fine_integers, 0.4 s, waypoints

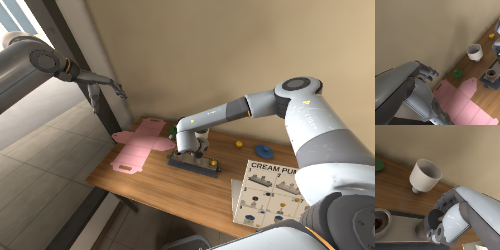R 492 -161 945, 2 0 -100, 57 -82 1, 43, tips 17 16 124, 26 75 125, 6 77 124, -13 40 59. L 603 177 1234, 0 0 -100, -71 70 -1, 96, tips 17 13 122, 29 -106 123, 6 -107 125, -18 -107 121. Base. Camera 131 -18 1504, 71 -17 -69, -23 -97 0
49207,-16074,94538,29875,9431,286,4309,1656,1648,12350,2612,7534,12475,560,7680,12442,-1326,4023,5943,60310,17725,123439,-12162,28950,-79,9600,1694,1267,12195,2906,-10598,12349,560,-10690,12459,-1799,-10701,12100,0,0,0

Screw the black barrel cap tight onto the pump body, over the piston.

48907,-16343,94502,31100,-4186,199,2824,1895,4268,11752,2514,6354,12262,560,6387,12114,-1325,4125,5777,60253,17646,123481,-12156,28949,-82,9600,1694,1267,12195,2906,-10598,12349,560,-10690,12459,-1799,-10701,12100,-4,0,0
